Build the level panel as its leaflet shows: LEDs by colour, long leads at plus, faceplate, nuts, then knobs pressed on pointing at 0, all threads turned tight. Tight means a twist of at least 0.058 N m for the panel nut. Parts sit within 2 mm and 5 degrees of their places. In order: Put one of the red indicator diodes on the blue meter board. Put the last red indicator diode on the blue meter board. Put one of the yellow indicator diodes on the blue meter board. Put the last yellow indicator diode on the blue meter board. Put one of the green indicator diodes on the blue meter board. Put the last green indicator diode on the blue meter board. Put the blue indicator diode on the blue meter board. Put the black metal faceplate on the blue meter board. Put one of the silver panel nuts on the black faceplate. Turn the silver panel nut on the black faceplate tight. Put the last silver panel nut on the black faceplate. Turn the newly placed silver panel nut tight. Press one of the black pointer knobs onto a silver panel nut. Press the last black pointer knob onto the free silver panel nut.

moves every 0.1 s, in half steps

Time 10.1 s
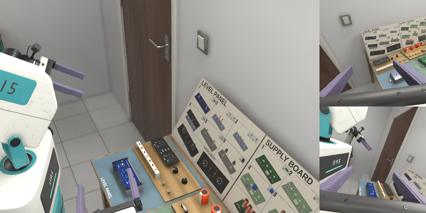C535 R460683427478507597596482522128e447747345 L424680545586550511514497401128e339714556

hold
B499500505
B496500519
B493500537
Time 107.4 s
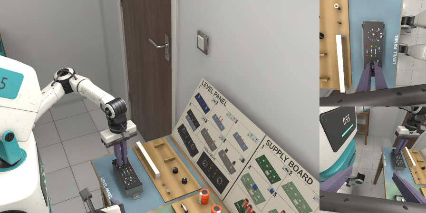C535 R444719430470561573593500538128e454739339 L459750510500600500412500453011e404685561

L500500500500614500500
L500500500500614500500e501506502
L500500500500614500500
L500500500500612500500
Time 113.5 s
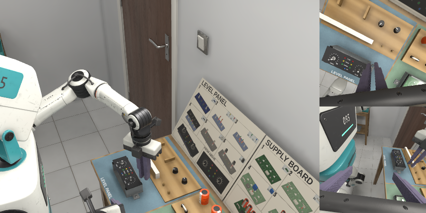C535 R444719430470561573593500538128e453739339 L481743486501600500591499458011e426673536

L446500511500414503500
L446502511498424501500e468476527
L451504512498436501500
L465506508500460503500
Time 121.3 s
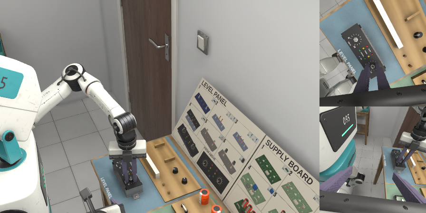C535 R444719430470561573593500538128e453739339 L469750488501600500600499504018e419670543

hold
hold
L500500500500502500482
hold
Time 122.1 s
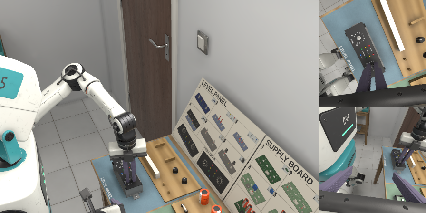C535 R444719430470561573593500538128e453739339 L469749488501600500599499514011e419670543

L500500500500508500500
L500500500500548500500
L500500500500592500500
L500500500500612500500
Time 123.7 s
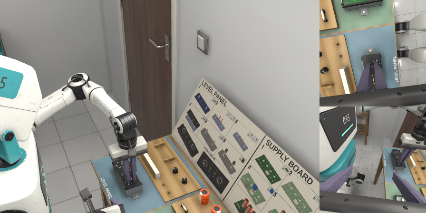C535 R444719430470561573593500538128e453739339 L469749488500600500405500469011e421682546

L500502500500616500500
L500502500500616500500e500508503
L500502500500616500500
L500500500500616500500
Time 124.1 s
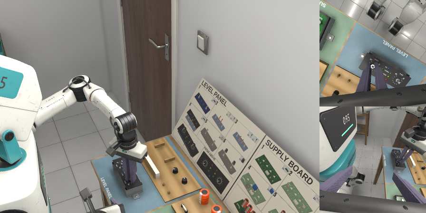C535 R444719430470561573593500538128e453739339 L469750488500600500415500553011e422685547

L500500500500616500500
L500502500500616500500
L500502500500616500500
L500502500500616500500e502504499
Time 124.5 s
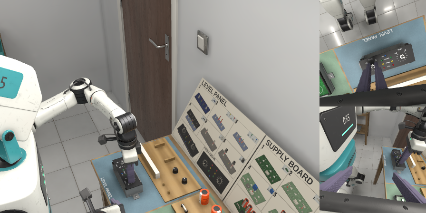C535 R444719430470561573593500538128e453739339 L469750488500600500487500599011e422688547

L500502500500608500500
L500500500500566500500
L500500500500524500500
hold
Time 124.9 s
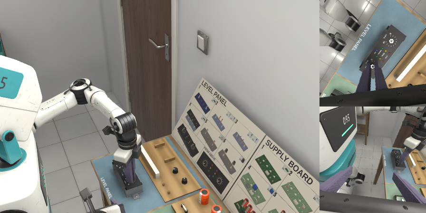C535 R444719430470561573593500538128e453739339 L469750488500600500537500593011e422688547

hold
L500500500500498500510
L500500500500498500507
hold
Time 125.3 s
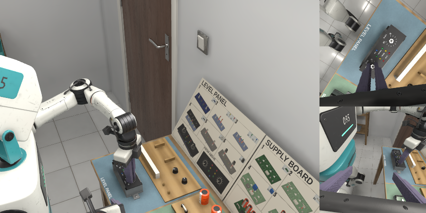C535 R444719430470561573593500538128e453739339 L469750488500600500537500593011e422688547

hold
hold
hold
L500500500500492500500
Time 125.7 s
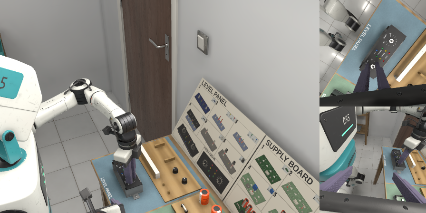C535 R444719430470561573593500538128e453739339 L469750488500600500536500593018e422688547

L500500500500452500500
L500500500500410500500
L500500500500390500500
L500500500500384500500e497486500
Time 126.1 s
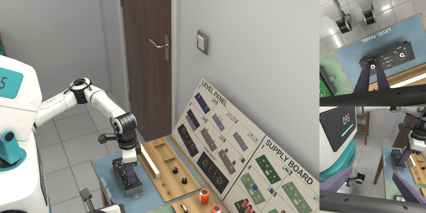C535 R444719430470561573593500538128e453739339 L469750488500600500471500596018e422687547

L500500500500384500500
L500500500500384500500
L500500500500384500500
L500500500500384500500
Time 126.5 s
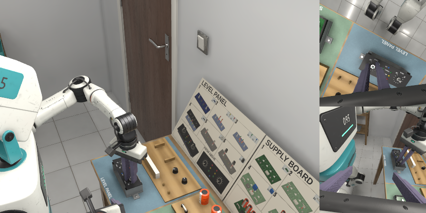C535 R444719430470561573593500538128e453739339 L469750488499600500408499539018e422685546

L500500500499384498500
L500500500499384498500e496484501
L500500500500384500500
L500500500500384500500
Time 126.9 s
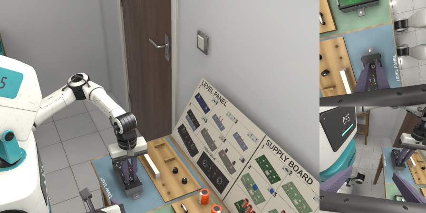C535 R444719430470561573593500538128e453739339 L469750488500600500411500454018e421682546

L500500500500386500500
L500500500500386500500
L500500500500384500500e496482498
L500500500500384500500
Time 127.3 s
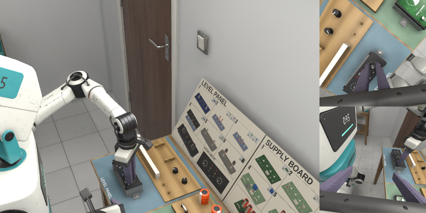C535 R444719430470561573593500538128e453739339 L469750488500600500478500402018e421679546

L500498500500384500500
L500500500500384500500
L500500500500384500500
L500500500500386500500e496480495
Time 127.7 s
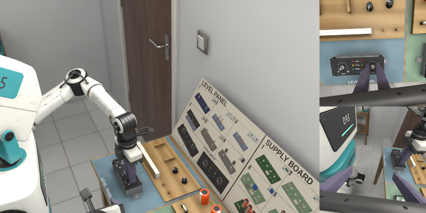C535 R444719430470561573593500538128e453739339 L469750488500600499561500420018e420676546

L500500500500386500500
L499500498500384500500
L500500500500384500500
L502500499500392500500
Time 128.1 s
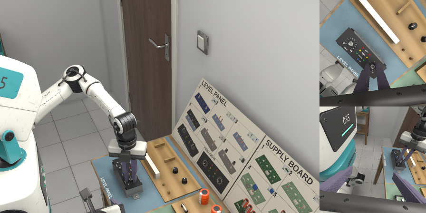C535 R444719430470561573593500538128e453739339 L469750488500600500600500494018e419672544

L500500500500432500500
hold
hold
hold
L500500500500500500482
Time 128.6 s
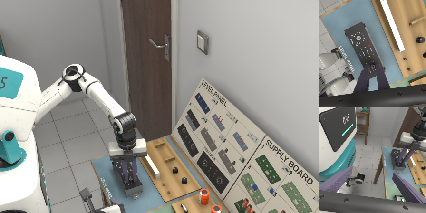C535 R444719430470561573593500538128e453739339 L469750488501600500599500514018e419671544

hold
hold
hold
hold
hold
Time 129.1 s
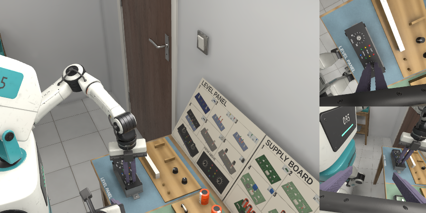C535 R444719430470561573593500538128e453739339 L469750488501600500599500514011e419671544

L500500500500526500500
L500500500500572500500e503506500
L500500500500604500500
L500500500500614500500
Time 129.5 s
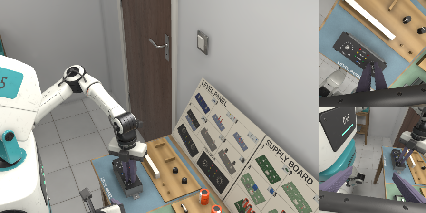C535 R444719430470561573593500538128e453739339 L469750488500600499591500459011e419673545

L500500500500616500500
L500500500500616500500
L500500500502616499500
L500500500500616500500
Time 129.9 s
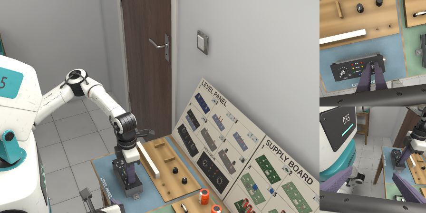C535 R444719430470561573593500538128e453739339 L469750488500600500526500404011e420677546

L500500500500616500500e501510502
L500500500500616500500
L500500500500616500500
L500500500500614500500
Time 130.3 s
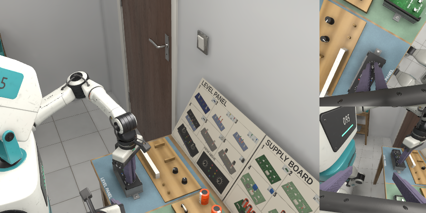C535 R444719430470561573593500538128e453739339 L469750488500600500443500418011e421680546

L500500500500614500500
L500500500500616500500
L500500500500616500500e501508502
L500500500500616500500
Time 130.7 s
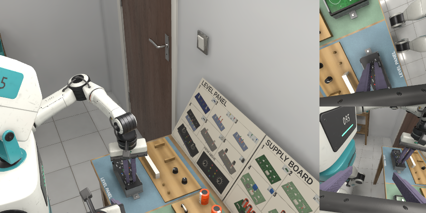C535 R444719430470561573593500538128e453739339 L469750488500600500400500491011e421683546

L500500500500616500500
L500500500500616500500
L500500500500616500500
L500500500500616500500
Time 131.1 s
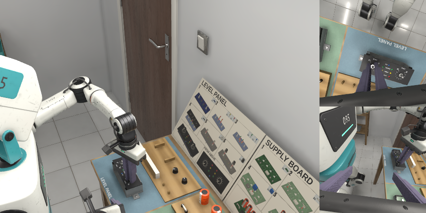C535 R444719430470561573593500538128e453739339 L469750488500600500429500570011e422686547

L500500500500614500500e502502499
L500500500500614500500
L500500500500616500500
L500500500501616502500
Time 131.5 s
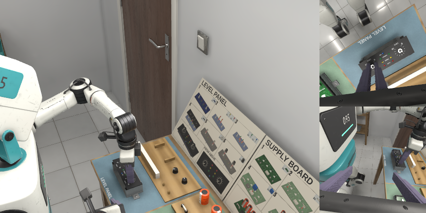C535 R444719430470561573593500538128e453739339 L469750488500600500508500600011e422687547

L500500500500590500500
L500500500500544500500
hold
hold
L500500500500500500510
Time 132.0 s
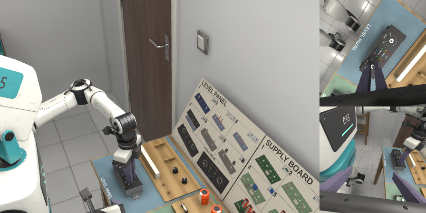C535 R444719430470561573593500538128e453739339 L469750488500600500537500593011e422689547

L500500500500500500507
hold
hold
L500500500500492500500
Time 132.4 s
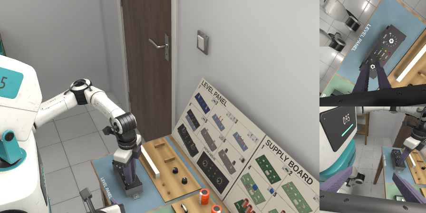C535 R444719430470561573593500538128e453739339 L469750488500600500537500593018e422689547

L500500500500452500500
L500500500500408500500
L500500500500388500500e499486498
L500500500500384500500
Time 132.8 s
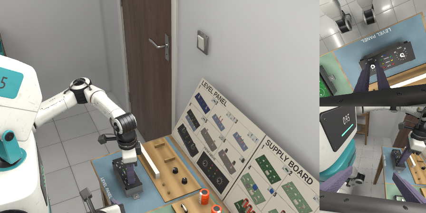C535 R444719430470561573593500538128e453739339 L469750488500600500481500598018e422687547

L500500500500384500500
L500500500500384500500
L500500500500384500500
L499500498500384500500e497486500
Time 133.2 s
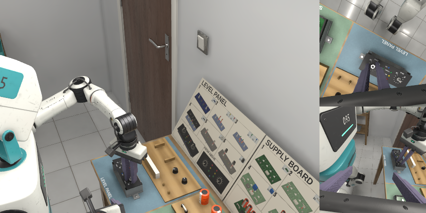C535 R444719430470561573593500538128e453739339 L469750488500600501408499539018e422685546

L500500500499384498500
L500500500499384498500
L500500500500386500500
L500500500500386500500
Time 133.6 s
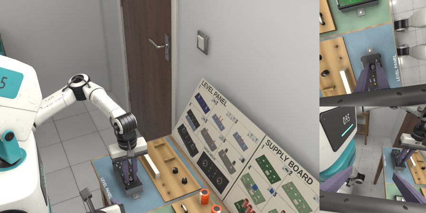C535 R444719430470561573593500538128e453739339 L469750488500600500411500455018e421683546

L500500500500384500500e496482498
L500500500500384500500
L500498500500384500500
L500498500499384498500
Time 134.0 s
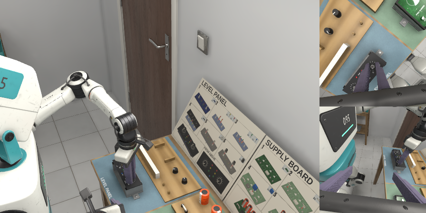C535 R444719430470561573593500538128e453739339 L469750488499600500467500405018e421680546

L500500500499384498500
L500500500500384500500
L500500500500386500500e498478494
L500500500500386500500
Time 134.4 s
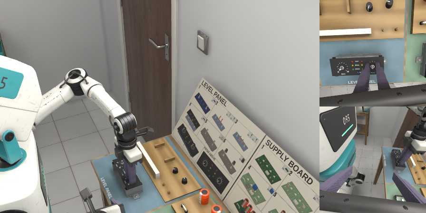C535 R444719430470561573593500538128e453739339 L469750488500600500560500420018e420676546

L500500500500384500500
L500500500500384500500
L500500500500384500500
L499500498500392500500
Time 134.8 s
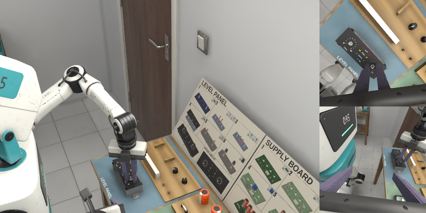C535 R444719430470561573593500538128e453739339 L469750488501600500600499495018e419673545

L500500500500434500500
L500500500500476500500
hold
hold
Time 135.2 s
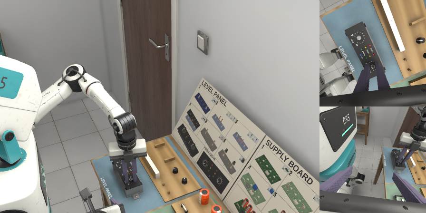C535 R444719430470561573593500538128e453739339 L469750488501600500599499515018e419671544

L500500500500502500482
hold
hold
hold
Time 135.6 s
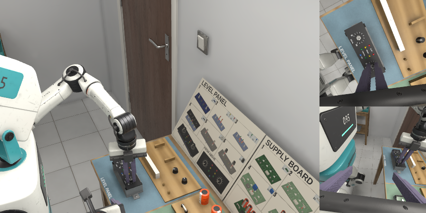C535 R444719430470561573593500538128e453739339 L469750488501600500599499514011e419671544

hold
hold
L500500500500508500500
L500500500500548500500e500502500
L500500500500592500500
